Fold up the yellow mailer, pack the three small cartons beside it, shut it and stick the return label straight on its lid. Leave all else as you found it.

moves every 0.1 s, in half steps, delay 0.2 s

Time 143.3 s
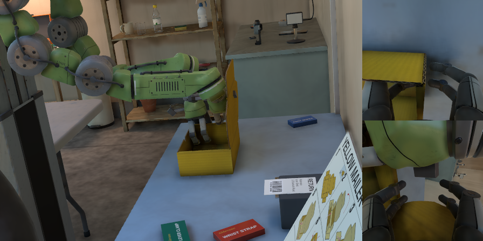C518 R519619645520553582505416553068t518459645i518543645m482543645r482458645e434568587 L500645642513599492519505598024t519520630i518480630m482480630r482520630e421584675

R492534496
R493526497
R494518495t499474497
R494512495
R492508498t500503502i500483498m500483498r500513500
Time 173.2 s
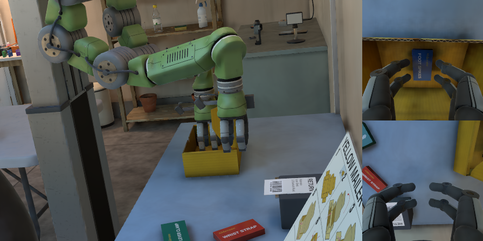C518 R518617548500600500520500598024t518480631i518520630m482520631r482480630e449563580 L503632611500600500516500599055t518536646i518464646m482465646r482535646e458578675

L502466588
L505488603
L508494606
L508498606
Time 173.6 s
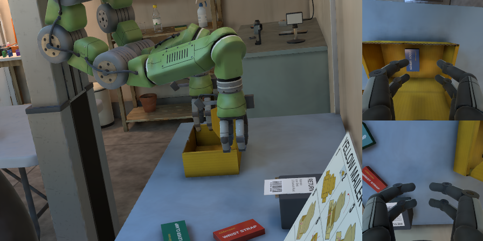C518 R518617548500600500520500598024t518480631i518520630m482520631r482480630e449563580 L503621625500600499516501599057t518536646i518464646m482464646r482536646e452575684

L506498608
Re500498500 L506500608e453506523
L506498600
L504500565
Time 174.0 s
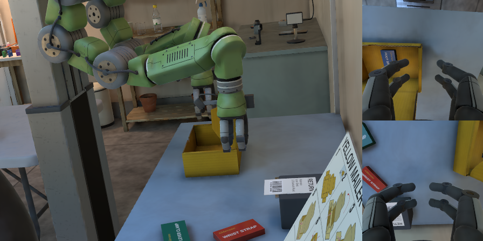C518 R518617548500600500520500598024t518480631i518520630m482520631r482480630e449563580 L505620649500600499516501599057t518536646i518464646m482464646r482536646e442575691

L501500526
hold
hold
hold
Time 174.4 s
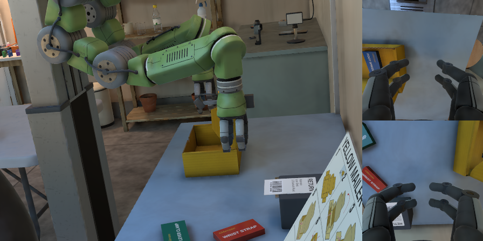C518 R518617548500600500520500598024t518480631i518520630m482520631r482480630e449563580 L505620658500600500516500599057t518536646i518464646m482464646r482536646e438575691

hold
hold
B499500500
B492496499
B479488498
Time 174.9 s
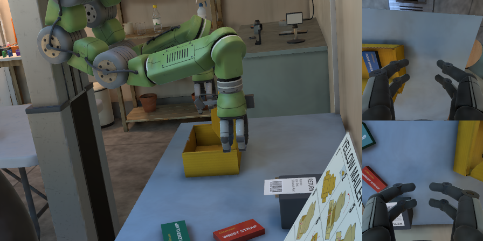C518 R518617548500600500520500598024t518480631i518520630m482520631r482480630e449563580 L505620658500600500516500599057t518536646i518464646m482464646r482536646e438575691

L493496500 B466481497
B456476497
B453474496
B456475496
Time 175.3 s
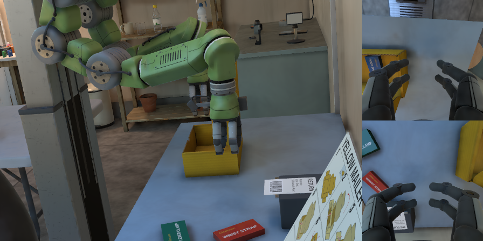C518 R504617543500600500521500598024t518480631i518520630m482520631r482480630e434563576 L492620653500600500517500599057t518536646i518464646m482464646r482536646e424575687

B465481497
B479489499
hold
hold
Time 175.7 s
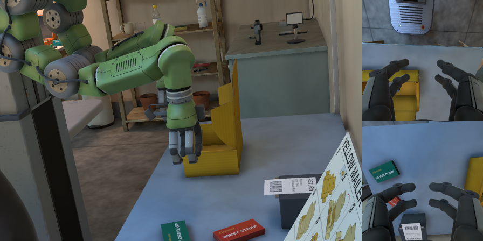C518 R485616536501600500521499598024t518480631i518520630m482520631r482480630e418563570 L474619647501600501518499598057t518536646i518464646m482464646r482536646e409575682

hold
hold
hold
hold
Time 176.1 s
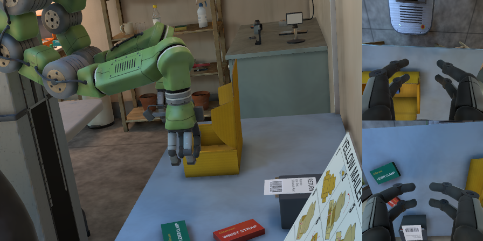C518 R488617538499600500521500598024t518480631i518520630m482520631r482480630e418563571 L477620648499600500518500598057t518536646i518464646m482464646r482536646e410575682

hold
hold
hold
hold
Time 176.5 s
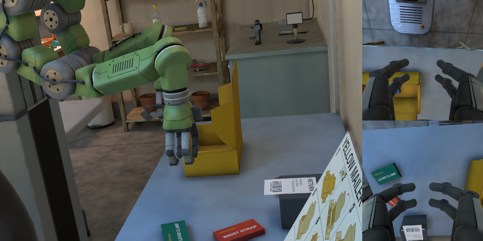C518 R486617537500600500521500598024t518480631i518520630m482520631r482480630e418563570 L475620647500600500518500598057t518536646i518464646m482464646r482536646e409575682

hold
Rt500495505i500505505m500505505r500495505
Rt500480514i500521514m500521514r500479514
Rt500464517i500540517m500540517r500460517
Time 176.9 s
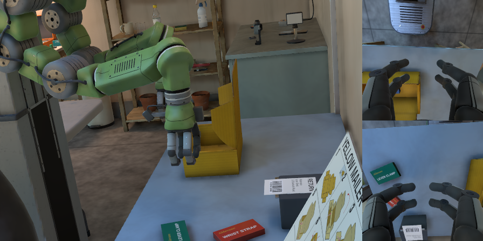C518 R487617537500600500521500598025t518480631i518520631m482520631r482480630e418563570 L476620647500600500518500598057t518536646i518464646m482464646r482536646e409575682

Rt500456510i500545511m500545510r500455511
Rt500471503i500530503m500530503r500470503
Rt500481498i500517498m500518498r500482498
hold
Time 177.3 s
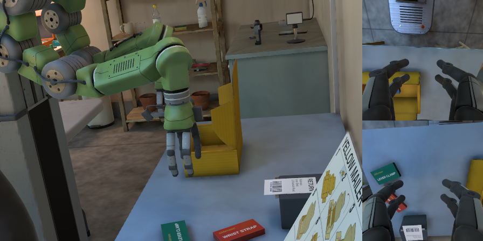C518 R487617537500600500521500598117t518434648i518567648m482566648r482433648e418563570 L476620647500600500518500598057t518536646i518464646m482464646r482536646e409575682

Rm500504499
R500498497500498500500t500503500i500498500m500498500r500502500
R517492466500486500500t500512500i500492500m500492500r500508500
R540488428500470500500t500513500i500488500m500489500r500512500
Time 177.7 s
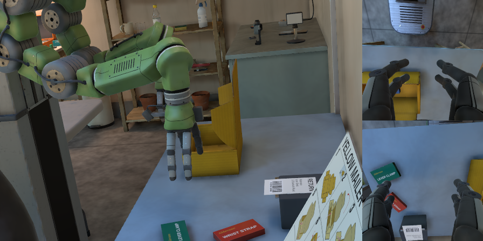C518 R487617537500600500521500598126t518426647i518573647m482574647r482426647e418563570 L476620647500600500518500598057t518536646i518464646m482464646r482536646e409575682

R552488407500460500500t500510499i500489499m500489499r500511499
R554494403499458498500t500506499i500489499m500490499r500511499
R553508406499458498500t500505500i500489500m500489500r500511500
R552522407497460500500t500505500i500488500m500488500r500512500
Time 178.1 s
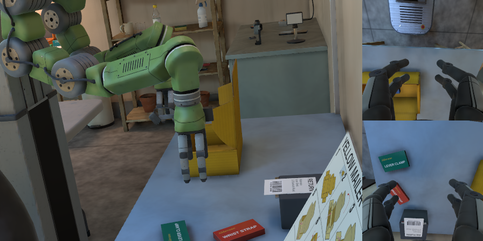C518 R495615523499600501500499600103t518440647i518560647m482561647r482440647e432561560 L476620647500600500518500598057t518536646i518464646m482464646r482536646e409575682

R548532409496460498500t500505500i500494500m500495500r500506500
R548534415498462497500t500507500i500495500m500495500r500505500
R531522444498476497500t500508500m500496500r500503500
R512508479t500504501i500487500m500487500r500514500
